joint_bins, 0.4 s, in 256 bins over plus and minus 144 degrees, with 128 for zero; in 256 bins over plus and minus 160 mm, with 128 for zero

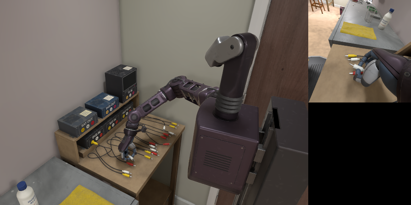R joints 73 52 -106 94 111 -42 -26, 419 -142 844, -39 5 -92, 50 85 -16, 2, tips 15 28 90, 16 47 92, 5 37 53, -8 35 48, -18 35 43. Torso joints 706. Base. Camera 56 538 1619, 30 -80 -51, -93 -37 3

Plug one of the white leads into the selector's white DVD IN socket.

134 130 122 134 100 136 187 0 128 132 125 128 125 125 128 128 128 127 129 127 128 128 128 128 128 128 128
